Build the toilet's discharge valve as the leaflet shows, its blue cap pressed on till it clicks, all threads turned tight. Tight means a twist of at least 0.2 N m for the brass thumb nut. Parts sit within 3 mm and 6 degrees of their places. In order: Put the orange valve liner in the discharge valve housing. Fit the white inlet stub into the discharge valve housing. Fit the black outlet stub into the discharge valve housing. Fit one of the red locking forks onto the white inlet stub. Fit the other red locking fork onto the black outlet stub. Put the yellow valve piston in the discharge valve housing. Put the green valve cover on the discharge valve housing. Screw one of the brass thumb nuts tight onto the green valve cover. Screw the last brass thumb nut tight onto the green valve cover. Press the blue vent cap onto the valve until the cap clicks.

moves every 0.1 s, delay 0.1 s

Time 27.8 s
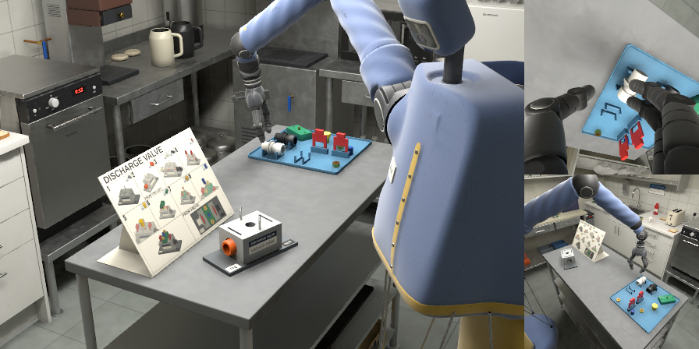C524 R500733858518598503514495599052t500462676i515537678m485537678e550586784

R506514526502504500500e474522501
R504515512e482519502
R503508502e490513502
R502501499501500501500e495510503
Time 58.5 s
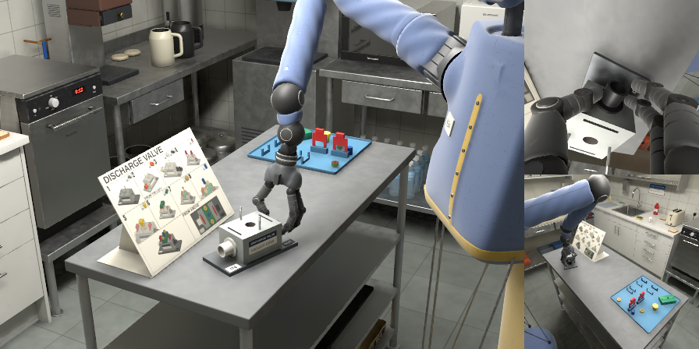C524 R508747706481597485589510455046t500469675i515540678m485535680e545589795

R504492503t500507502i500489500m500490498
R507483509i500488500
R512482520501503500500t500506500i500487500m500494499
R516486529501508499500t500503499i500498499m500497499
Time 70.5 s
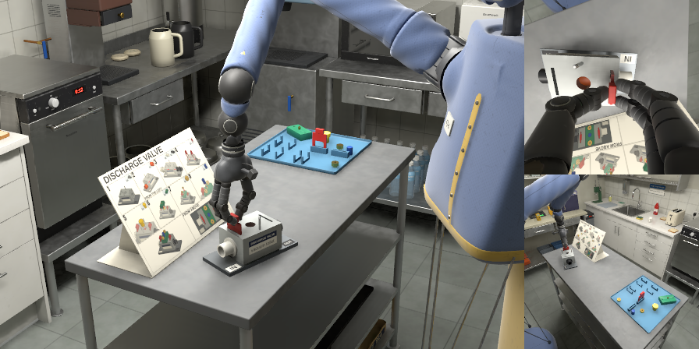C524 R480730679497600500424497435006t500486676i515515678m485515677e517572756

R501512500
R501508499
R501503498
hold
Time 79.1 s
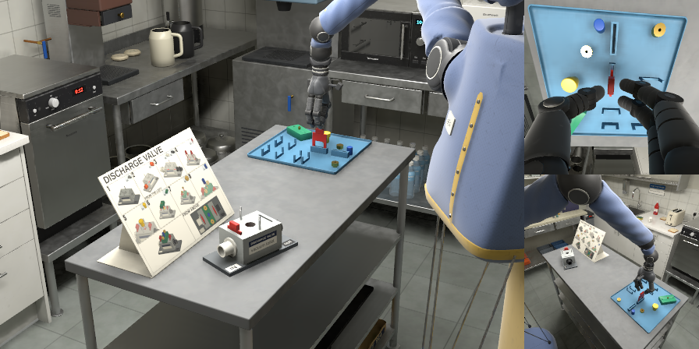C524 R551731873500600499450499413022t500477676i515522678m485522678e618572815

R503512499500499502500
R503514499
R503511499
R502506498
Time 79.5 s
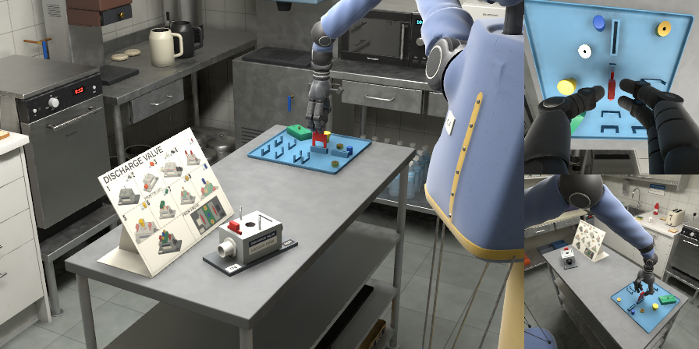C524 R552736873498600499451498413022t500477676i515522678m485522678e618576817

R501501498
hold
hold
hold
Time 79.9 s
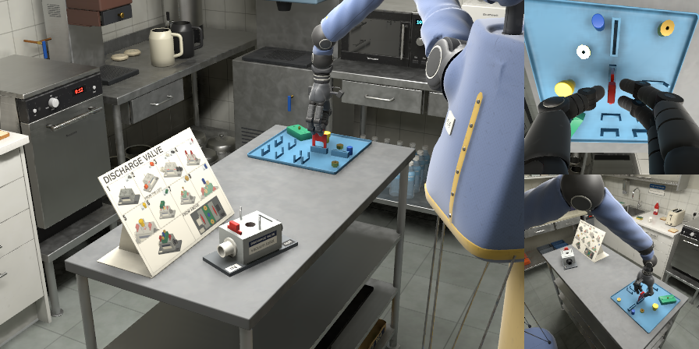C524 R552737873498600499451499413022t500477676i515522678m485522678e618576817

Rt500504500i500496500m500497500
Rt500505500i500495500m500496500
Ri500495500
Rt500505500i500495500m500496500
Rt500505500i500495500m500496500
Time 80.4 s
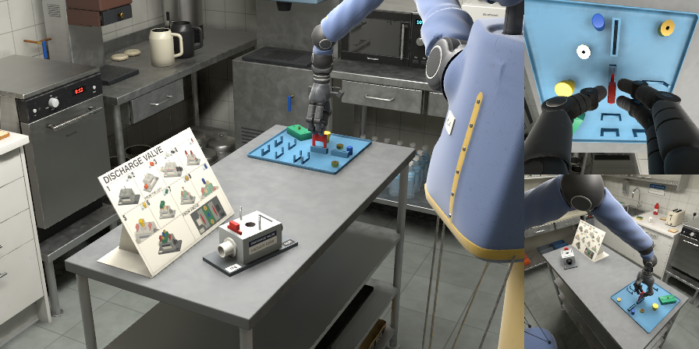C524 R552737873498600499451499413013t500482676i515517678m485518678e618576817

Rt500505500i500495500m500496500
Rt500499500i500500499m500500501
Rt500507497i500494497m500496498
Rt500514493i500489495m500490496
Rt500520491i500484494m500486494
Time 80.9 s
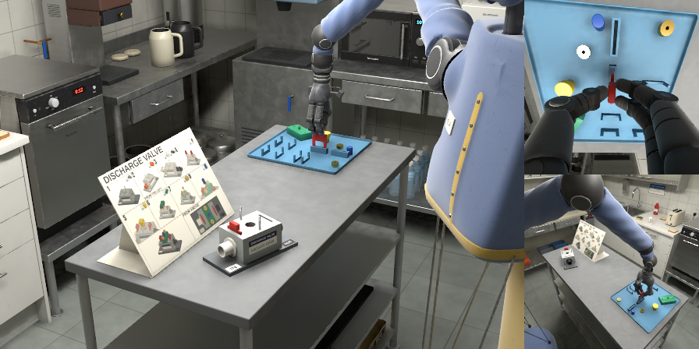C524 R552737873498600499451499413008t500485676i515515678m485515678e618576817

R501496499
R501486499
R501476498t500517492
R500472490
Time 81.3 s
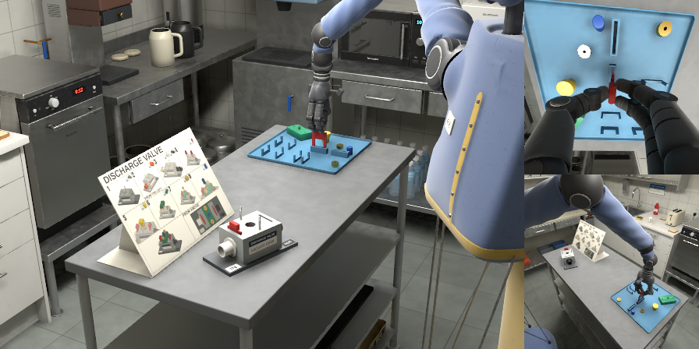C524 R552733873498600499451499413006t500486676i515514678m485515677e620573816

R497475479500501500500
R492482464500502500500
R489489453500503500500
R488493447500503499500
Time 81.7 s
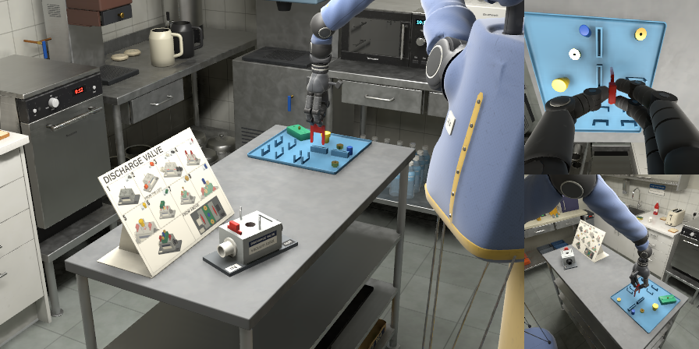C524 R548725859498600500449499414006t500486676i515514678m485515677e623566812

R487493446500503499500
R487493445499502500500
R488493445499503500500
R488492445499503500500
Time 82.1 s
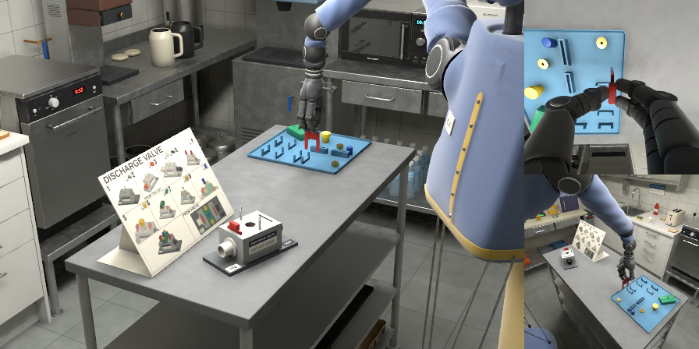C524 R541723836498600501445500417006t500486676i515514678m485515677e624564811

R488492446499503500500e493501500
R488493446500503500500e491504501
R487493445500503500500
R487493445499502500500
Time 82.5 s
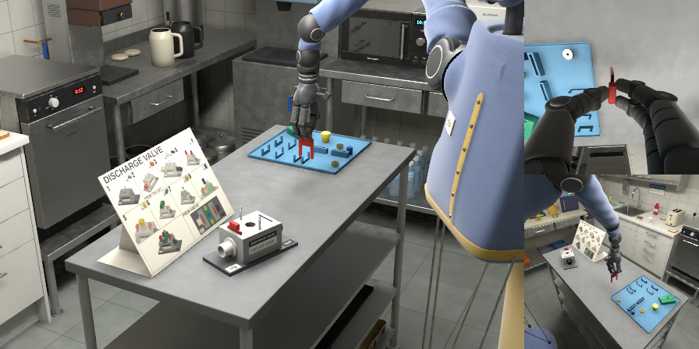C524 R535720813498600501441500419006t500486676i515514678m485515677e622564811

R488493446499502500500
R489494447499503500500
R488494445499503499500
R488493445500503499500
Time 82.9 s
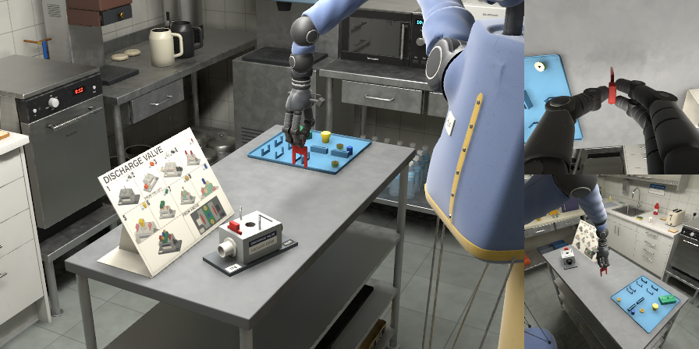C524 R528718790498600501438500422006t500486676i515514678m485515677e616569814

R488493445500503500500e477520507
R488493446500503500500e473522506
R488493448500503500500e472526507
R490495457499502500500e475525505
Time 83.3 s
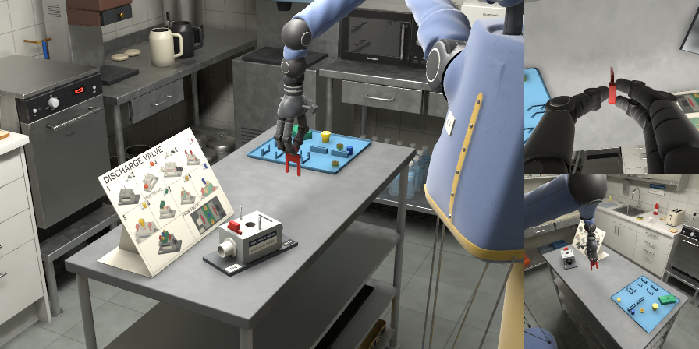C524 R522716768499600502434500425006t500486676i515514678m485515677e604579817

R493496466499502500500e481523505
R494496470e482529506
R495496471500501500500e481525504
R495496472500501500500
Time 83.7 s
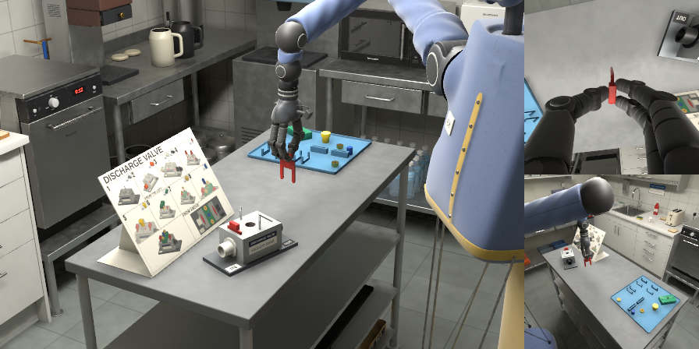C524 R518715754498600501433500426006t500486676i515514678m485515677e595588818

R494496473500502500500e477503494
R494495474e479502494
R494495473500501500500e478495491
R494495470499502500500e474485484
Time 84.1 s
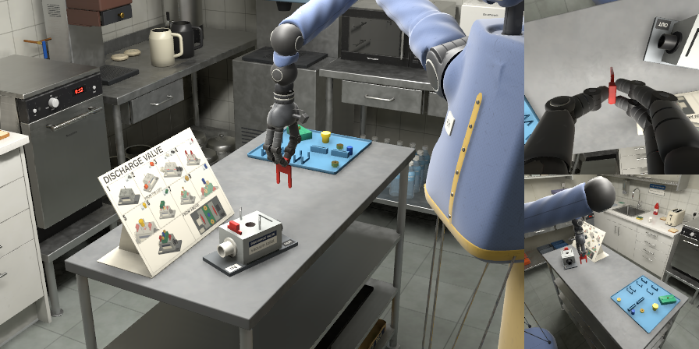C524 R514714743499600502431501427006t500486676i515514678m485515677e583585814

R493495466499502500500e471478480
R491494463500502500500e467478477
R490494456500503500500e461477470
R488493449499503500500
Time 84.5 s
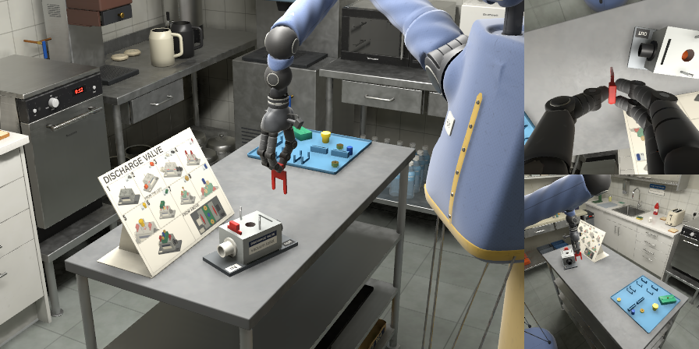C524 R510712727499600502429501430006t500486676i515514678m485515677e565573801

R488493446499503500500
R488493446499503501500
R488493449499503501500m500486494
R490495456499502500500
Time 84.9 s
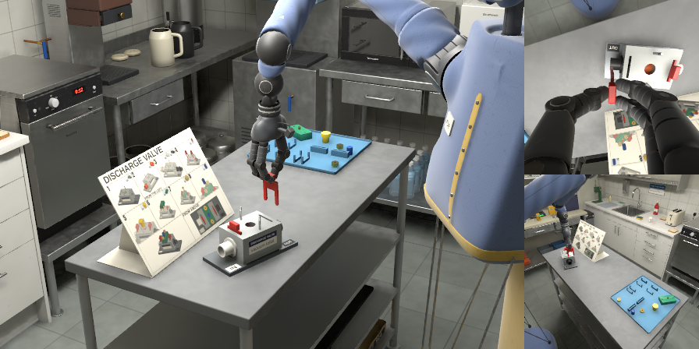C524 R504710707499600503426501433006t500486676i515514678m485515677e550564786

R495506474
R498514492
R500510501
hold
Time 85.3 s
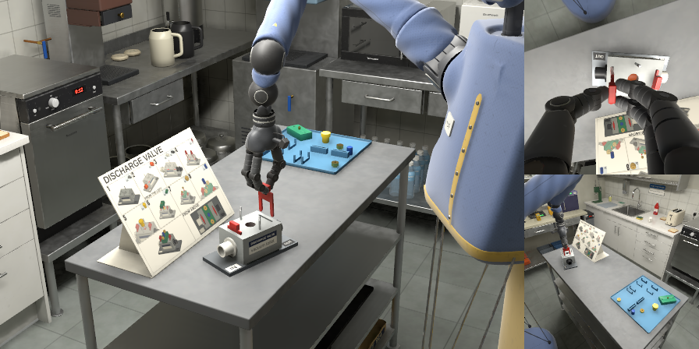C524 R501714697500600502425501434006t500486676i515514678m485515677e538562775

R502498499
hold
hold
R501499499
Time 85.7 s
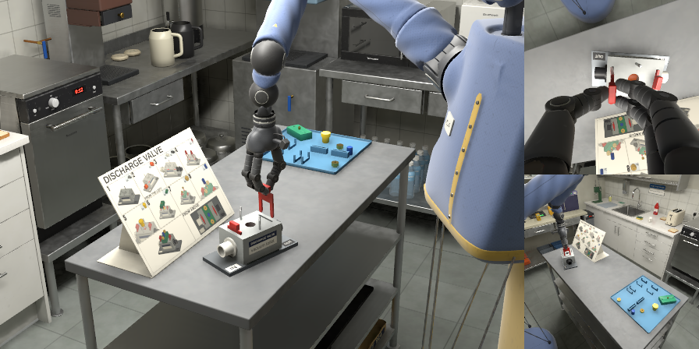C524 R501714697499600502425501434006t500486676i515514678m485515677e538562775

R501502501498501502500
R501505501497502503500
R501508501
R501511500
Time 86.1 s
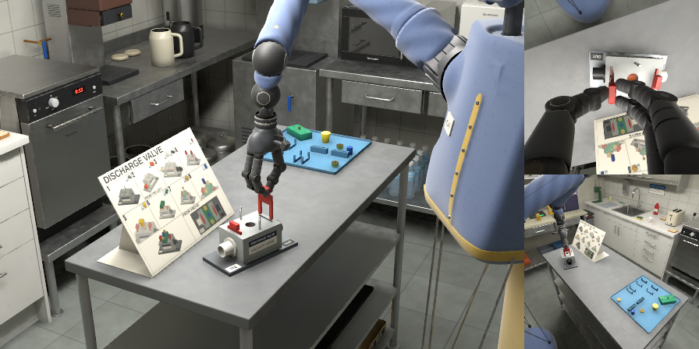C524 R501717698497600499424497435006t500486676i515514678m485515677e540565778

R501514499500500501500
R501517499e493517504
R501519499
R501520499
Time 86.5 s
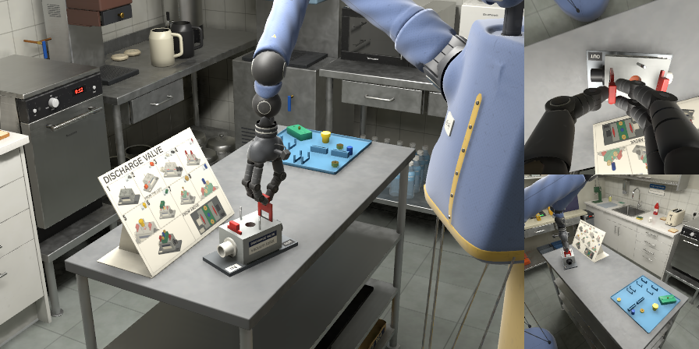C524 R501724698496600499424496435006t500486676i515514678m485515677e536570778

R502519499
R502518499
R501514499
R501508499
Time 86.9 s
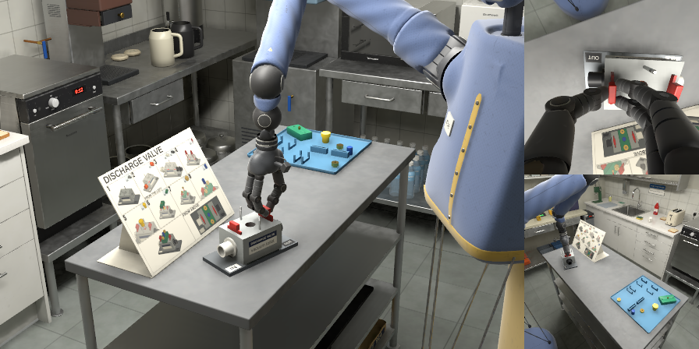C524 R501733698496600499424496435006t500486676i515514678m485515677e531575776

R501503499
R501500499
hold
hold
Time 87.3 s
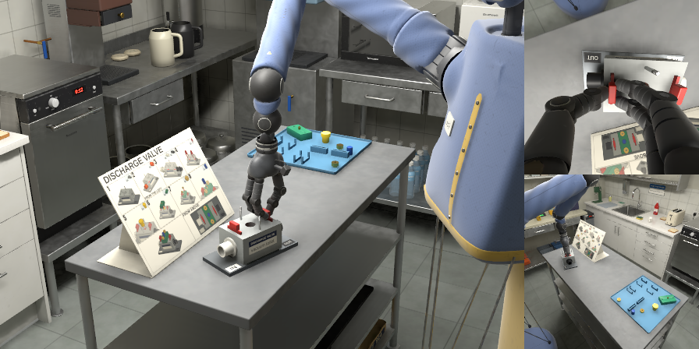C524 R501733698496600499424496435006t500486676i515514678m485515677e531575776

R501499499
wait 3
Rt500510496i500491497m500491497
Rt500502499i500498499m500498499
Rt500499500i500501500m500501500
Rt500498500i500503500m500503500
Rt500497500i500504500m500504500
Rt500495500i500505500m500505500
Rt500494500
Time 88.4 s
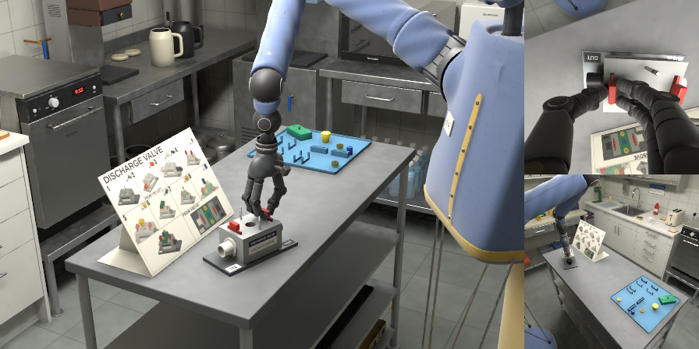C524 R501734698496600499424496435015t500482676i515519678m485519677e531575776

Rt500496500m500501500
hold
hold
Rm500500501
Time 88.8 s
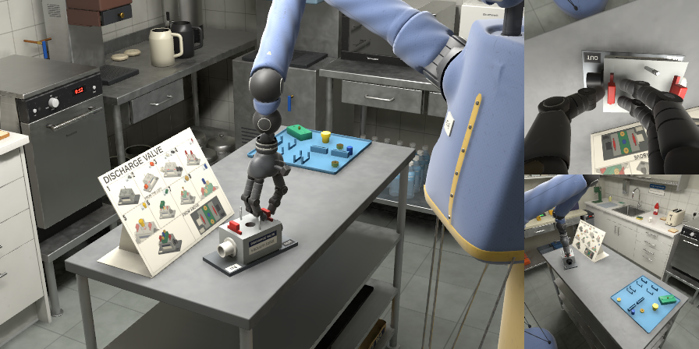C524 R501734698496600499424496435020t500478676i515521678m485520677e531575776

hold
Rt500498501i500501500m500502501
R502492501t500490501i500510500m500510500
R503481504t500489501m500511500
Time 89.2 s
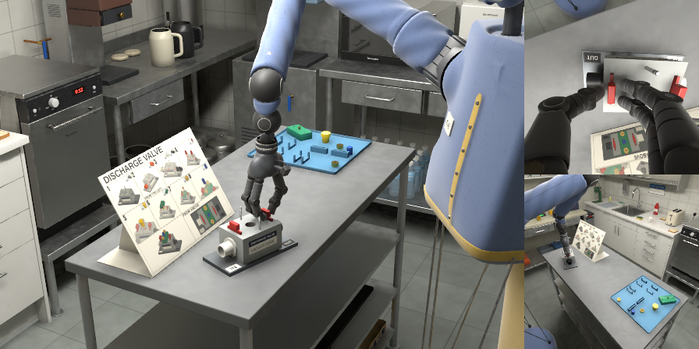C524 R501733698496600499424496435025t500476677i515523678m485523679e532575777

R506475516t500491500i500509500
R510476532i500504500
R514481546
R514486551
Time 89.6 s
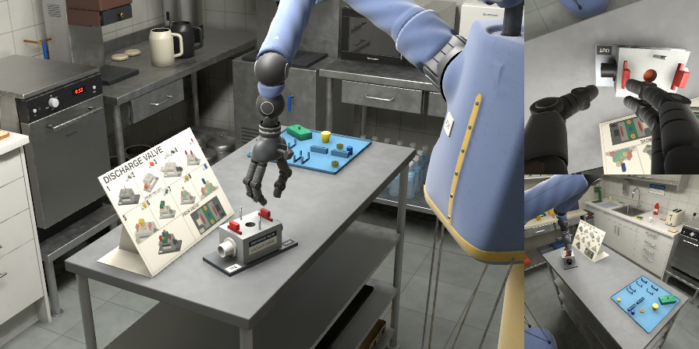C524 R505723711496600498424496435042t500467677i515531678m485532678e549573791

R514491551501499499500
R513495547
R512497542
R510499536
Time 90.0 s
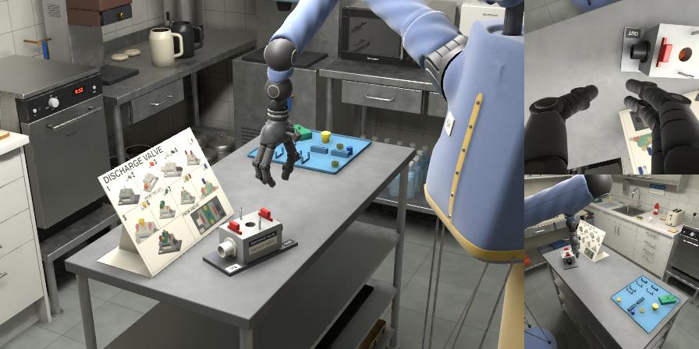C524 R511721732496600498425496434042t500467677i515531678m485532678e572583809

R509501530e532528524
R508501528
R508501527e530532520
R507501523e527535518
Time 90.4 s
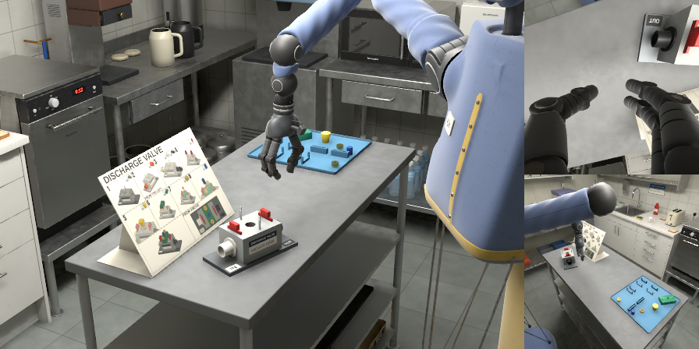C524 R515722744497600498425496434043t500467677i515531678m485532678e587596818

R506501519e521523512
R505501518502499499500e515504506
R506500518e512490501
R506501517e513480499
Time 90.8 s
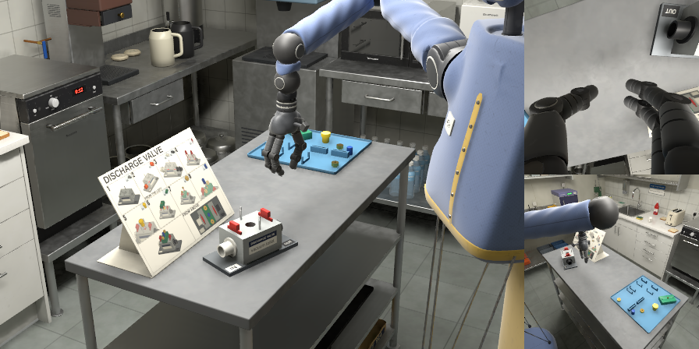C524 R517723753498600499425498433043t500467677i515531678m485532678e594599821

R508501524e515465494
R510502535e521460493
R512502542e526464494
R514503548e527470494
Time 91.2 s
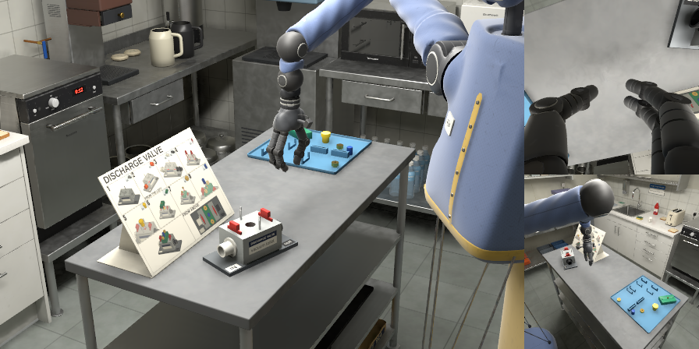C524 R521724767498600500425498433043t500467677i515531678m485532678e602584818

R515503551500499500500e526472494
R514504553e522476494
R515504554
R515504553501500500500
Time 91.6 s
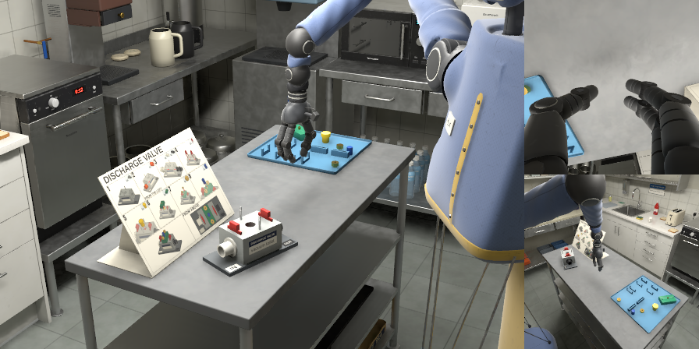C524 R528727790498600499426498433043t500467677i515531678m485532678e612573815

R515503553
R515504553
R515504554501499500500
R515504553
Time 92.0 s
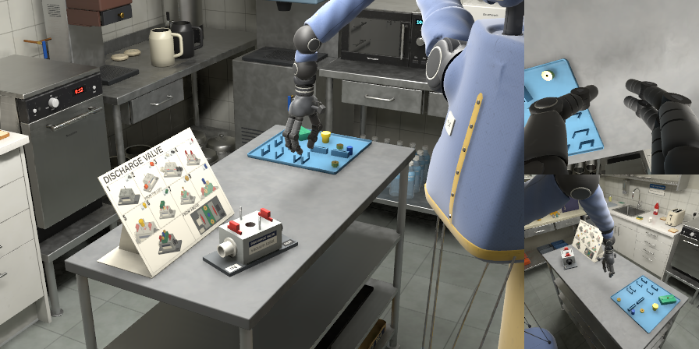C524 R534729811499600500426499433043t500467677i515531678m485532678e617569814

R515504553
R515504553
R515505554501500499500
R515505554e494506503
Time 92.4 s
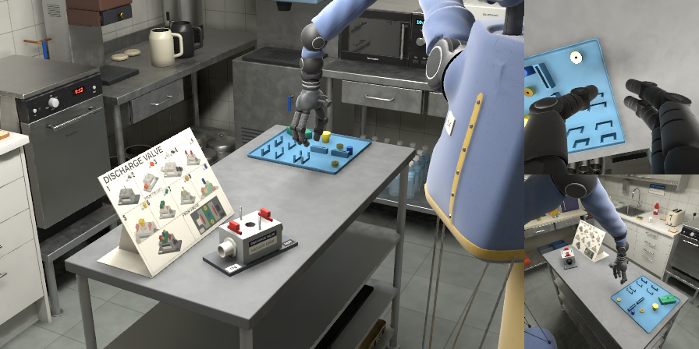C524 R542731837499600500427499432043t500467677i515531678m485532678e620568813

R515505553
R515505553502499500500
R515505553
R515505553
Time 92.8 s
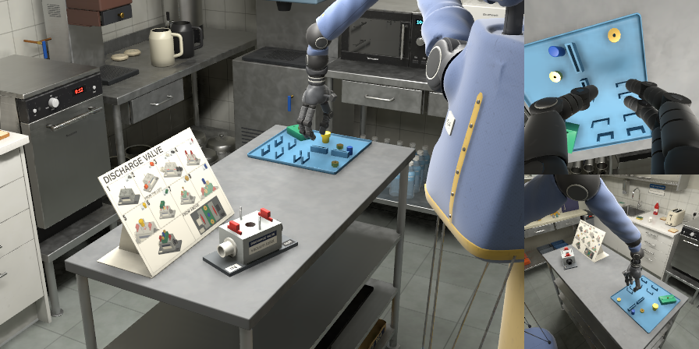C524 R549734861500600500427500431043t500467677i515531678m485532678e618570815

R516505553
R516506552
R515506553501499500500
R515507550
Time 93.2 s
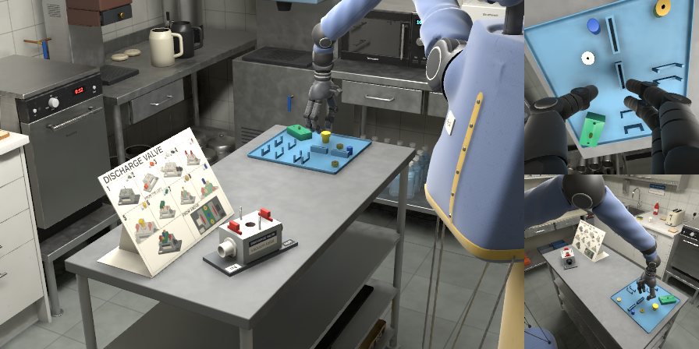C524 R556737884500600500428500431043t500467677i515531678m485532678e615578818

R513509545
R509513529502500500500
R505515513
R502509503
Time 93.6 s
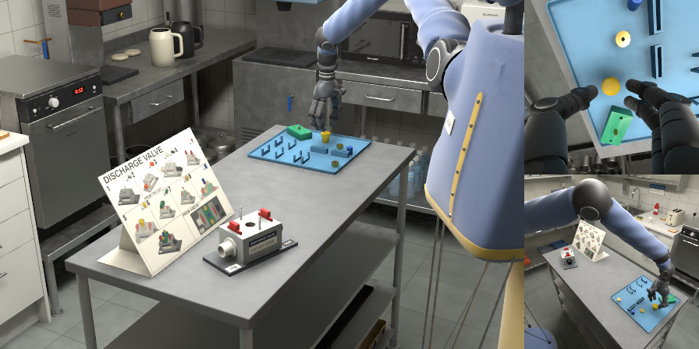C524 R560743898501600501428501430043t500467677i515531678m485532678e612587820

hold
R501498498
hold
R501500499
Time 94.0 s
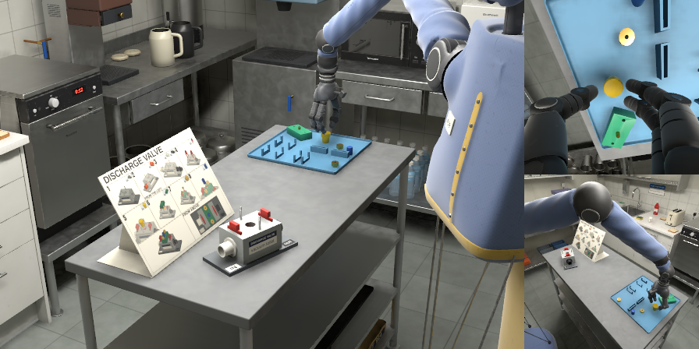C524 R560744898501600502428502431043t500467677i515531678m485532678e612587821

R501505498
R501509498
R502511498
R502508498
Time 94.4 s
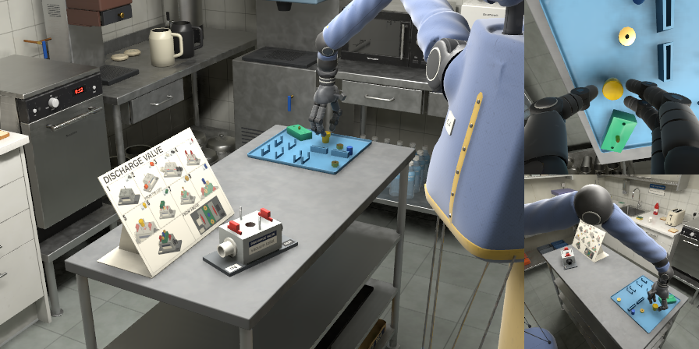C524 R560748898501600502428502431043t500467677i515531678m485532678e611590821

R501503498
hold
R501498499
hold
Rt500506500i500495500m500494500
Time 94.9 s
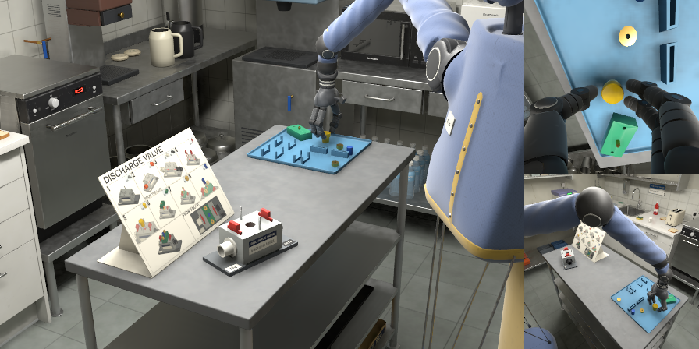C524 R560749898501600502428502431043t500467677i515531678m485532678e611591822

Rt500505500i500497500m500496500
Rt500505499i500496499m500496499
Rt500504500i500496500m500496500
Rt500505500i500495500m500494500
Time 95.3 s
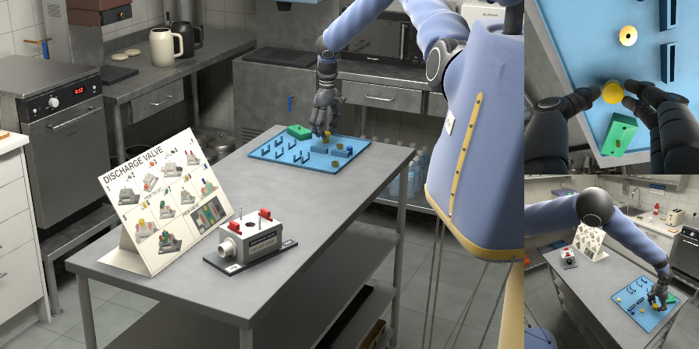C524 R560749898501600502428502431032t500472676i515527678m485527678e611591822

Rm500495500
Rt500499500i500495500m500499500
Rt500504498i500498499m500496498
Rt500509497i500495498m500493498
Rt500512496i500495497m500492497
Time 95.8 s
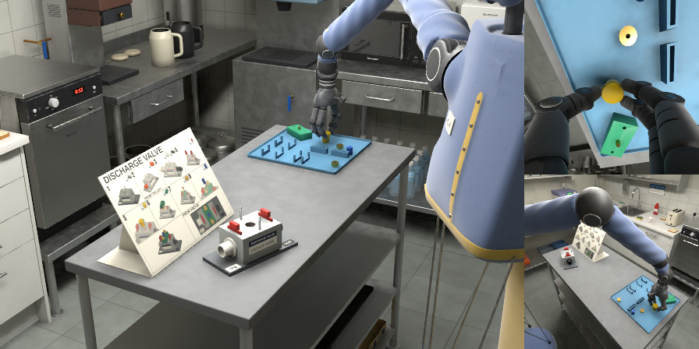C524 R560749898501600502428502431028t500474677i515524678m485524678e611591822

R501496498t500509497i500496498m500494498
R499488493i500495499m500493498
R497479484t500508498
R493476470
